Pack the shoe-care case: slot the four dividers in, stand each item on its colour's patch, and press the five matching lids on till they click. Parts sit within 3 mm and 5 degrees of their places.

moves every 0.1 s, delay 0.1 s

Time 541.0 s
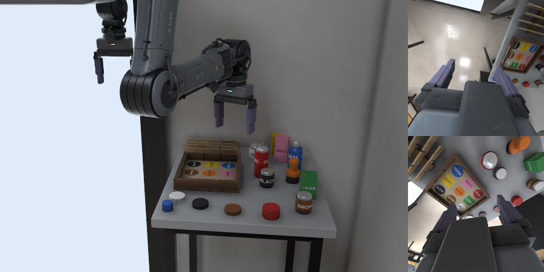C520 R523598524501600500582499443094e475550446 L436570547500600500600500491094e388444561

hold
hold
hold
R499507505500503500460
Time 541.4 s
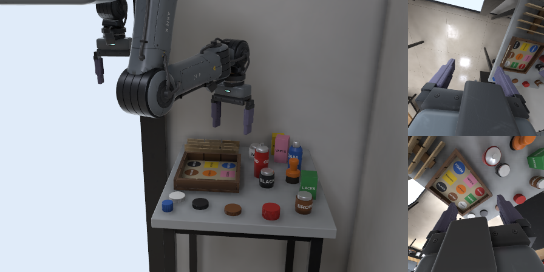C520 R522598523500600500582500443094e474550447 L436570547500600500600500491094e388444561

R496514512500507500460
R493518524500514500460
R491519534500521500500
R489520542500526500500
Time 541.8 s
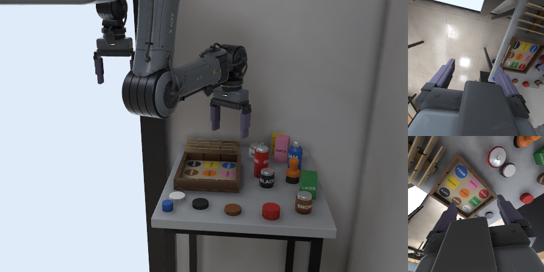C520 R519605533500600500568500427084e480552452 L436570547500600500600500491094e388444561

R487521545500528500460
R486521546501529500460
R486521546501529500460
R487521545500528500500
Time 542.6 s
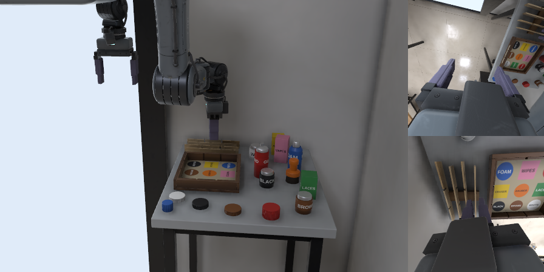C520 R508623569500600500498500400016e484554487 L436570547500600500600500491094e388444561

R497513511500507500500
R499508504
hold
hold
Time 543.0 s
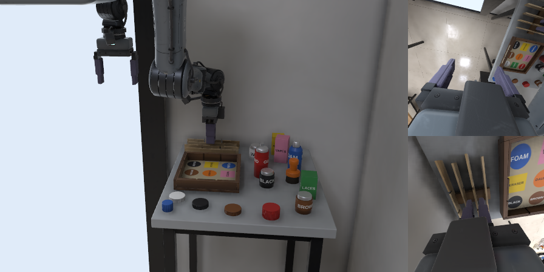C520 R507627573500600500488500401016e482553491 L436570547500600500600500491094e388444561

hold
hold
R502507500
R503514500
R502515500500500499500
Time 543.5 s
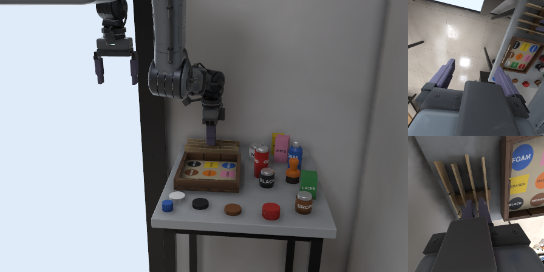C520 R508630573500600500488500401016e482552492 L436570547500600500600500491094e388444561

R500512501
R500508500
R500505500
hold
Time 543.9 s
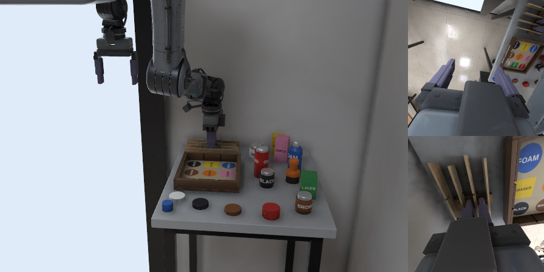C520 R508634573501600500488500401016e481552493 L436570547500600500600500491094e388444561

hold
R500500500500500500484
hold
hold
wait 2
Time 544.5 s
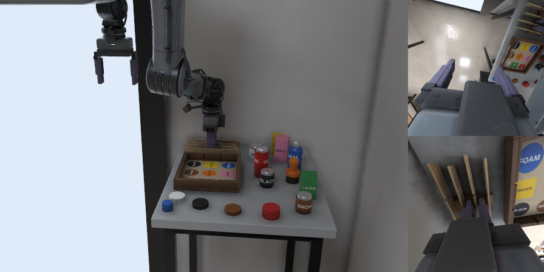C520 R508635573501600500488500401003e481552494 L436570547500600500600500491094e388444561

hold
hold
hold
R500491499
R500482498500498500500
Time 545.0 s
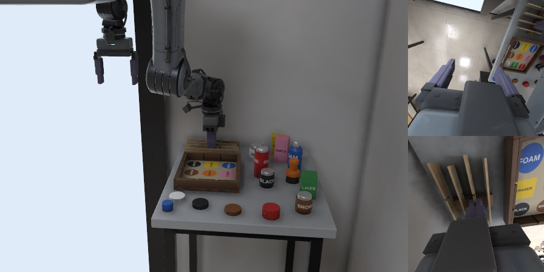C520 R508633573501600500488500401003e481552493 L436570547500600500600500491094e388444561

R501478494500494500500
R502479489500489501500
R502485483500482501500
R502491478500476500500
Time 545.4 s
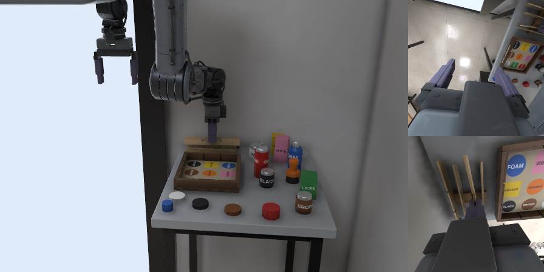C520 R508624568500600500506500400003e484554484 L436570547500600500600500491094e388444561

R503495474500473500500
R504498473500472500500
R503499474499472500500
R503499474499472500500
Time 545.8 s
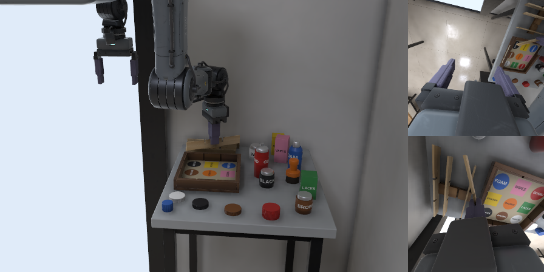C520 R510623557500600500547500412003e485555471 L436570547500600500600500491094e388444561

R503499474500472500500
R503500473500472501500
R503500473500472500500
R504499474500472500500
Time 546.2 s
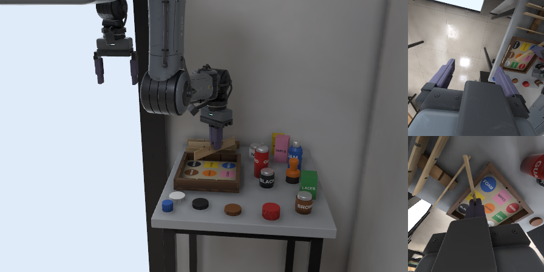C520 R511622545500600500580500440003e482554460 L436570547500600500600500491094e388444561

R504499474500473500500
R503500475500474500500
R502502478500476500500
R502503482500481500500
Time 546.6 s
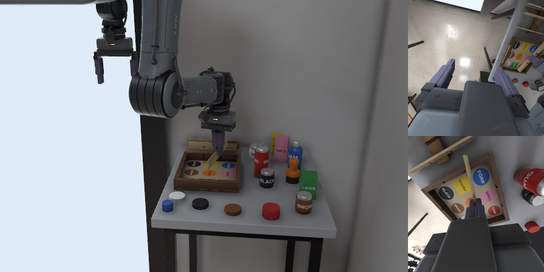C520 R513622534500600500597500476003e478552452 L436570547500600500600500491094e388444561

R501506488500487500500
R501508492499491500500
R500505496
R501501499500499500500
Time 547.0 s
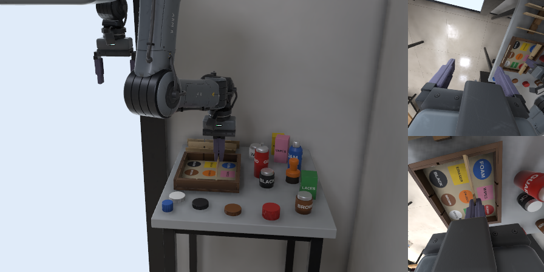C520 R513625530500600500600500491003e477551449 L436570547500600500600500491094e388444561

R500500500
hold
hold
hold
R500501500499500500500
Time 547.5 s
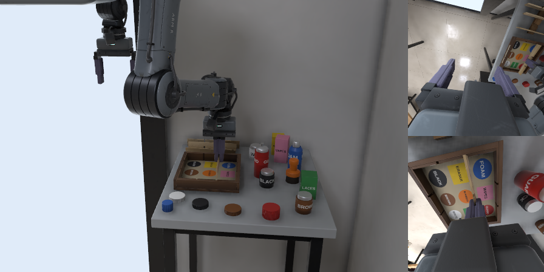C520 R513625530500600500600500491003e477551449 L436570547500600500600500491094e388444561

R499503500498500500500
R500504501498500500500
R500504501
R500503501
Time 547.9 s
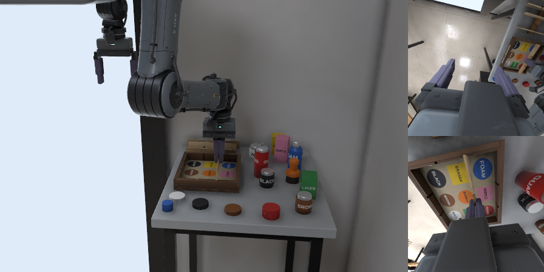C520 R513627530500600497600500491003e479552450 L436570547500600500600500491094e388444561

R500502502
R500503502501500500500
R500506501502500500500
R500509499502500500500
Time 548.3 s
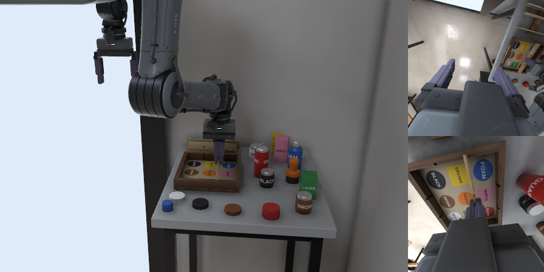C520 R513628531500600499600500491003e479552450 L436570547500600500600500491094e388444561

R500511499502500500500
R500511499
R500510500
R500506500
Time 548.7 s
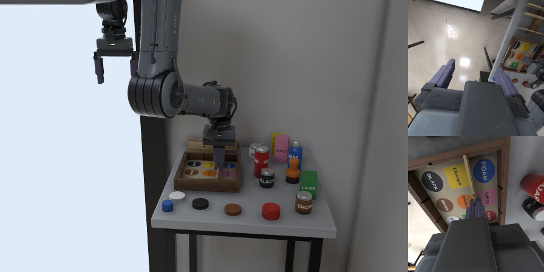C520 R513633530500600501600500491003e479552450 L436570547500600500600500491094e388444561

hold
hold
R500501500500500500511
hold
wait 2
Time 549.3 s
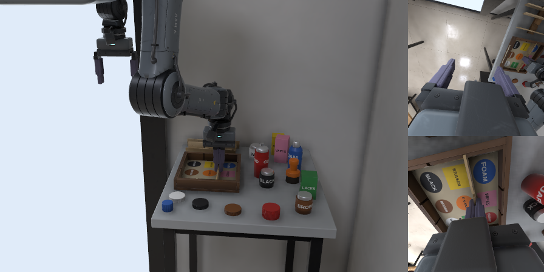C520 R513633530500600501600500491013e479552451 L436570547500600500600500491094e388444561

hold
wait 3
R500492500
R500484502500498500500
R499483508500494500500
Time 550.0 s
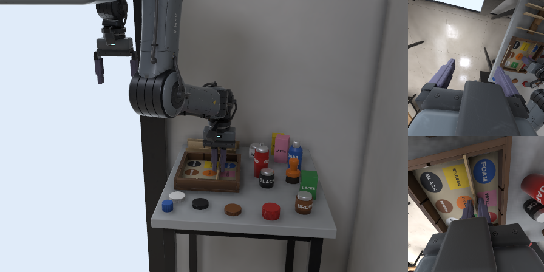C520 R513631530500600501600500491014e479552450 L436570547500600500600500491094e388444561

R499486515500489500500
R499491523500482500500
R498496529499477500500
R498499534499474500500
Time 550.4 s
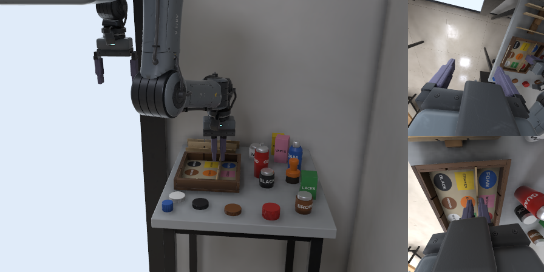C520 R512626540500600500598500518014e483553457 L436570547500600500600500491094e388444561

R498499536500473500500
R498499535500473500500
R498499535500473500500
R498498535501473500500
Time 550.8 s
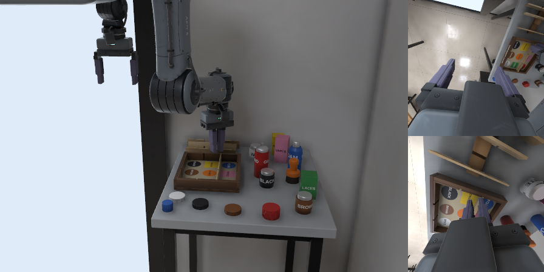C520 R511626554500600500585500552014e490555471 L436570547500600500600500491094e388444561

R498498535501472500500
R498499535501472500500
R498499535502473500500
R498498534505474499500
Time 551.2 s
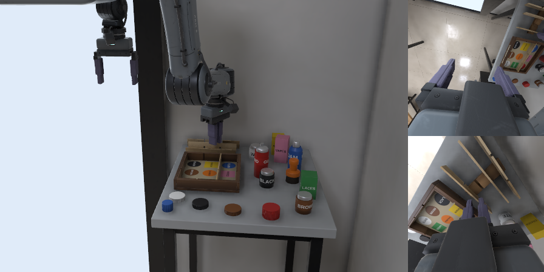C520 R510625570500600501556499583014e496553486 L436570547500600500600500491094e388444561

R498499532506475498500
R499500528505478498500
R498502524505482498500
R498506516504487499500
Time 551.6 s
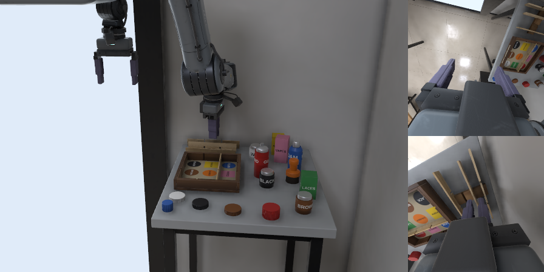C520 R510625583501600509523491597014e504550494 L436570547500600500600500491094e388444561

R499508509502492500500
R500505505501496500500
hold
hold
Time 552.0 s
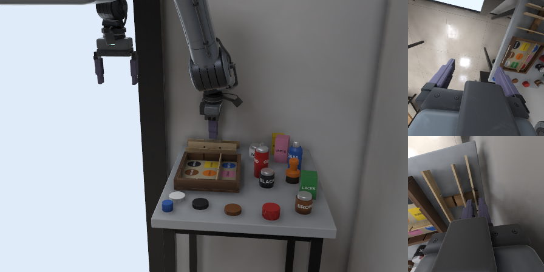C520 R509627587501599512512488599014e506549497 L436570547500600500600500491094e388444561

hold
hold
R500507499
R500514498500501500500
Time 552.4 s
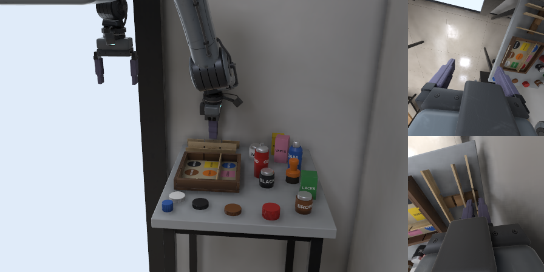C520 R509630587501599512512488599014e506549497 L436570547500600500600500491094e388444561

R499514499
R499512500
R500508500
R501505500
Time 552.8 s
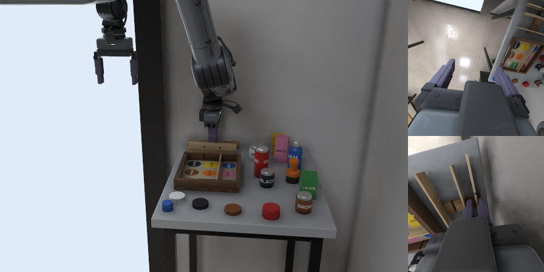C520 R509634586501599512513488598014e507548498 L436570547500600500600500491094e388444561

hold
R500501500
R500500500500500500486
hold
hold
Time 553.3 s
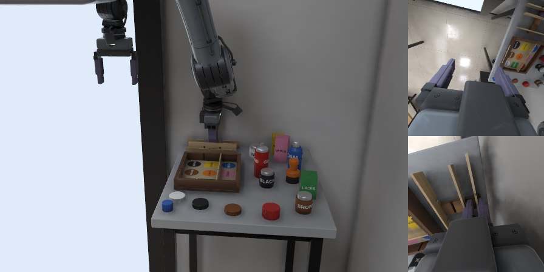C520 R509635586501599512513488598014e507548498 L436570547500600500600500491094e388444561

hold
hold
hold
hold
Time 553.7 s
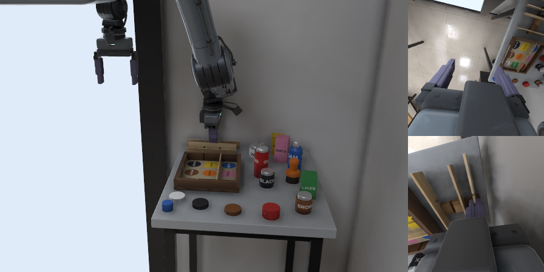C520 R509635586501599512513488598003e507548498 L436570547500600500600500491094e388444561

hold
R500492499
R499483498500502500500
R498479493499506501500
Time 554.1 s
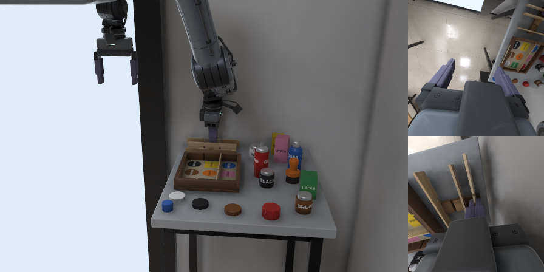C520 R509631586501599512514488598003e507549496 L436570547500600500600500491094e388444561

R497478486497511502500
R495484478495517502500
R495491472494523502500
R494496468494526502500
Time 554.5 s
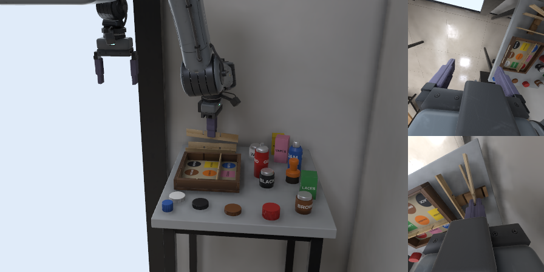C520 R507624577500600506538495592004e499552489 L436570547500600500600500491094e388444561

R493498466494527501500
R493499465496527501500
R494499465499527500500
R494499465500528500500
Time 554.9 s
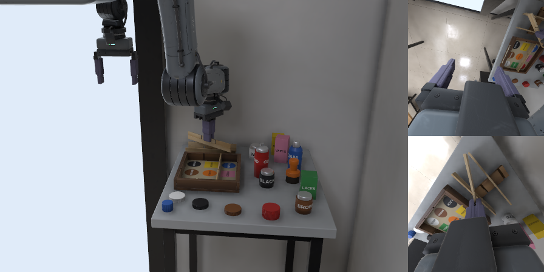C520 R505623562500600500573500569003e490555475 L436570547500600500600500491094e388444561

R493499466500527500500
R493500466499527500500
R493500466499527500500
R493500467500526500500
